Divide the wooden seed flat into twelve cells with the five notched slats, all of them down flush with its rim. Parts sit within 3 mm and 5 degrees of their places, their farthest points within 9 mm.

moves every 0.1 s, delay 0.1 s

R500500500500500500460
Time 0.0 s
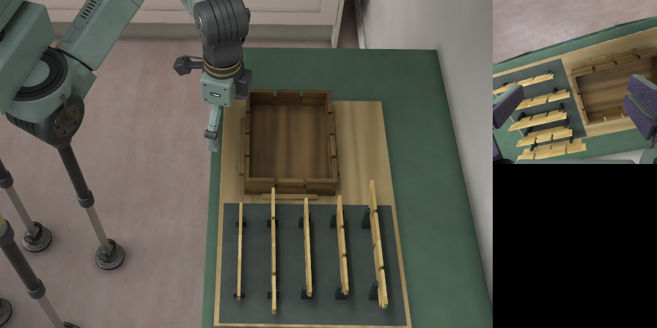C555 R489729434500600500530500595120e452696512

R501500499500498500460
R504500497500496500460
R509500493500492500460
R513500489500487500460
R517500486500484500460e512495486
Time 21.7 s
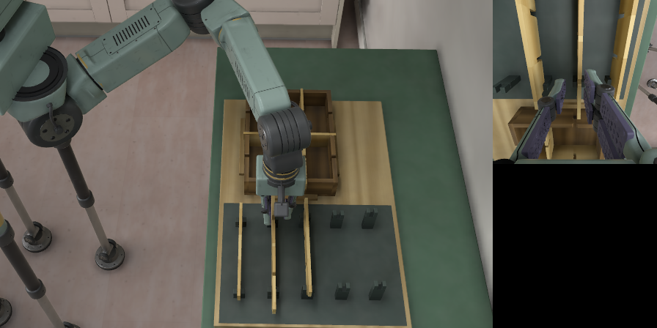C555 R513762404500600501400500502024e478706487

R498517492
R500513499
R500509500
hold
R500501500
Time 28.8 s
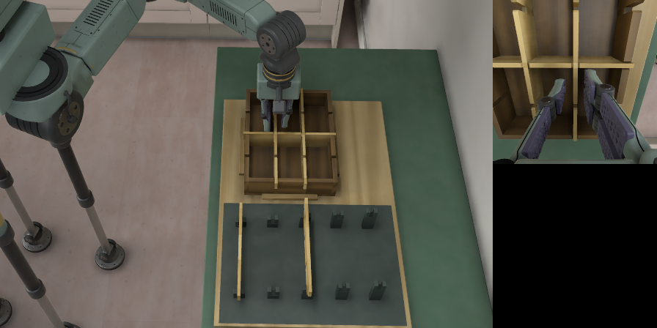C555 R515766466500600500400500502024e447717524

R504481472
R507491459
R509497449
R509500445
R510501443
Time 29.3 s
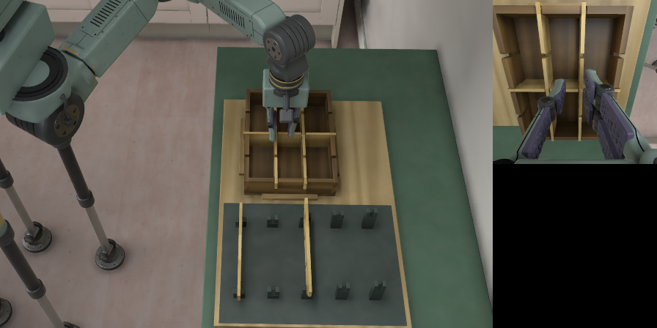C555 R517757449500600500400500502024e458710515

R510501444
R509500444
R509500443
R510501443
R510502445
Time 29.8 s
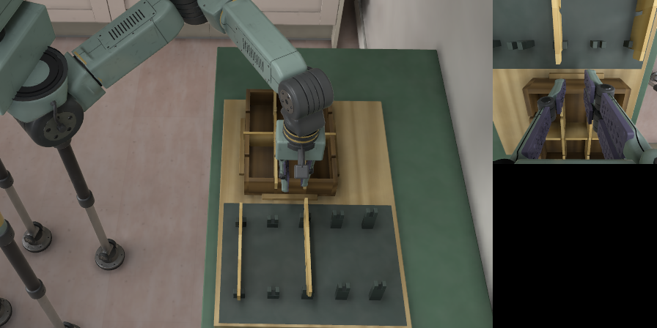C555 R523757418499600501400499502024e475708494

R509503447
R507507455
R506513467
R504517481
R502518492
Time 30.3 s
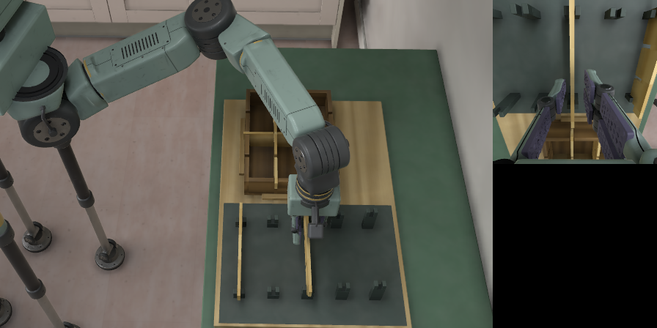C555 R527760393499600501400499502024e485709472

R500514498
R500508500
R500503500
R500501500
hold
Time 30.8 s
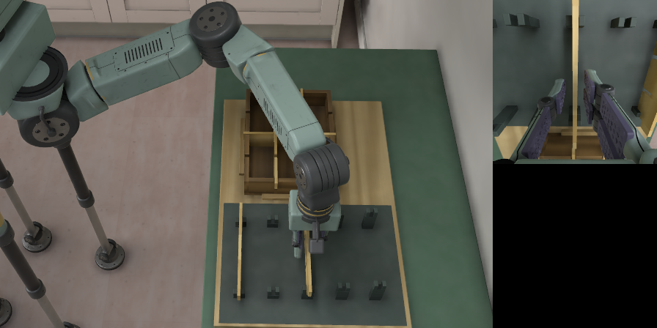C555 R527766391500600500400500502024e486711471

hold
R500500500500500500476
hold
hold
hold
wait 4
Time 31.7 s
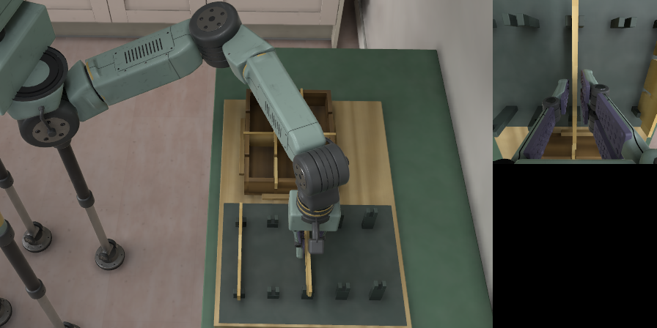C555 R527766391500600500400500502011e486712471

hold
hold
hold
hold
R500499500
R500493500
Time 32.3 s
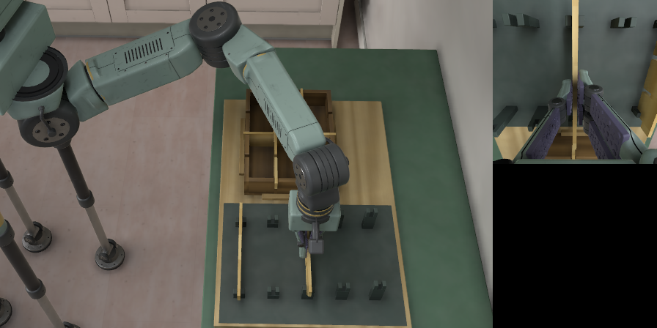C555 R527766391500600500400500502004e486712471

R500486500
R500478500
R500474501
R500480504500498500500
R499490510500494500500
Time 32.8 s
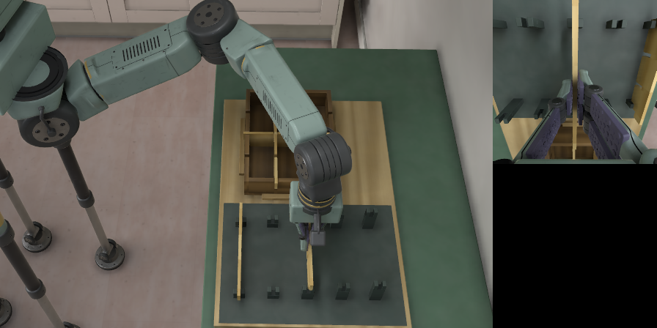C555 R527758391500600500400500502004e485708470

R499497519500489500500
R499499527500485500500
R498500533500482500500
R498500535500481500500
R498500536500481501500
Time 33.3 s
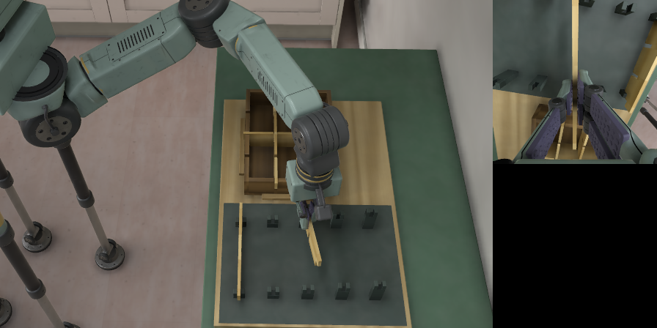C555 R527756402501600500402500480004e481705480

R497500536500480501500
R497500536500480500500
R498500537501480500500
R498500536500481501500
R498500536500480501500
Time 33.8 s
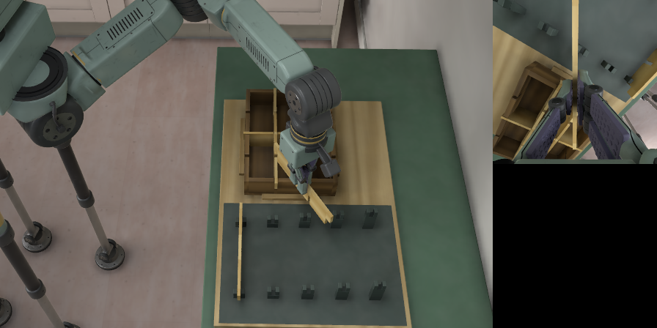C555 R525755421500600500415500447004e472703494

R498500537500480500500e484508525
R498500537501480500500e486512524
R498500536501480500500
R498500536500480500500
R497500537500480500500
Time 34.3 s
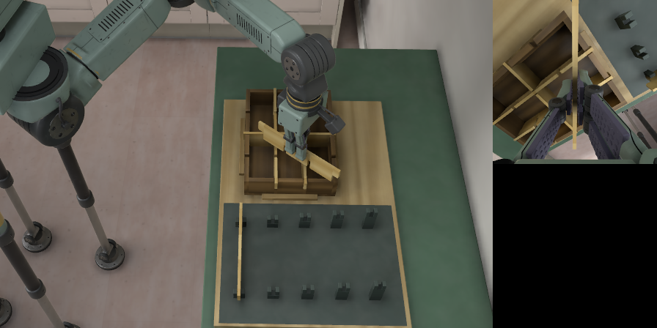C555 R524756441500600500440500420004e464705507

R497500536500481501500
R498500536501481501500
R498500537501480500500
R498499536500480500500
R498499533500481500500
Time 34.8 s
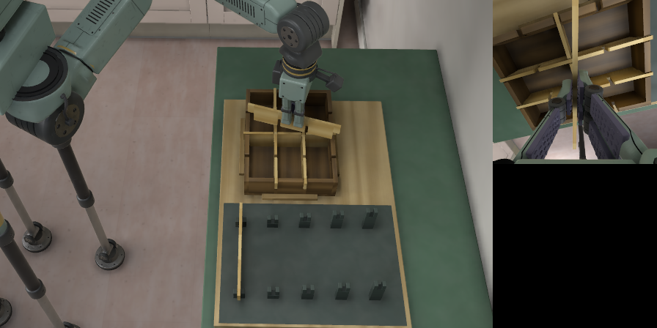C555 R523756460500600500473500404004e452704516

R499500527500485500500
R499501519500490500500
R499504511501494500500
R499506504
R500506501
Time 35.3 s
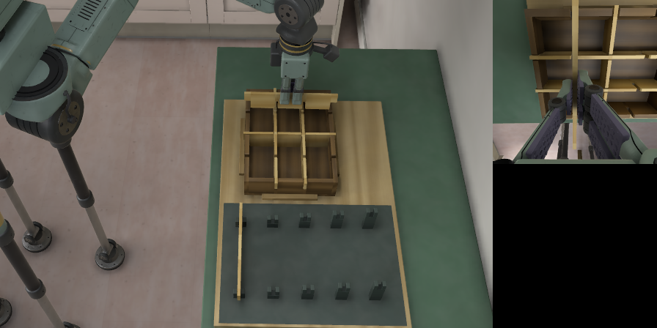C555 R522756473500600500497500400004e446703520

R500504500
R500502500
hold
hold
R500502500
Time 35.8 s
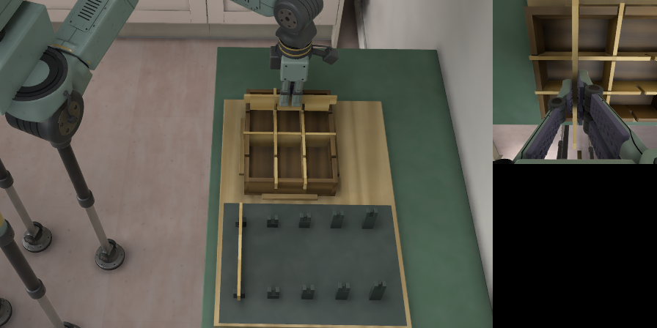C555 R522758473500600501498501400004e446704520

R500505500
R500510500
R500514500
R500516500
R500516500
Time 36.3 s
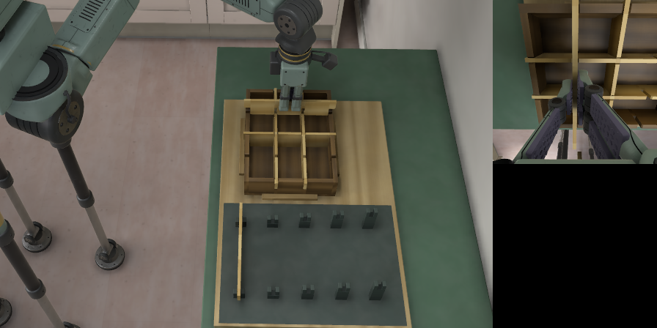C555 R522763473500600501498501400004e446706521

R500517500
R500517500499500500500
R500517500
R500516500
R500514500
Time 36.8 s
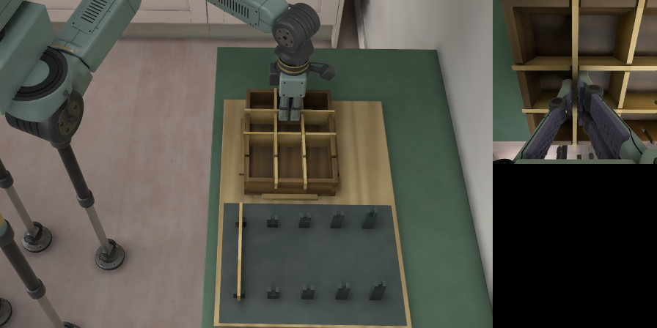C555 R522771473501600500498500400004e446709522

R499513500
hold
hold
R500509500
R500509500
hold
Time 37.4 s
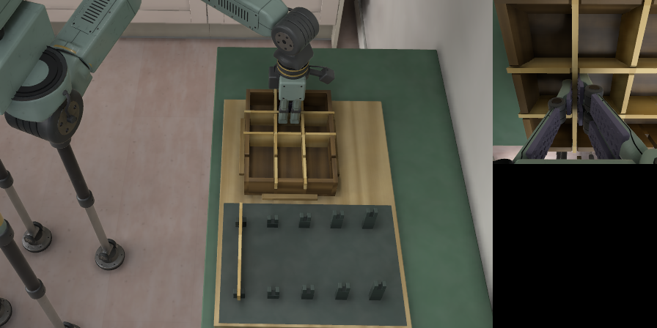C555 R522773473501600500498500400004e446711523

R500505500
R500502500500500501518
R500501500
hold
hold
hold
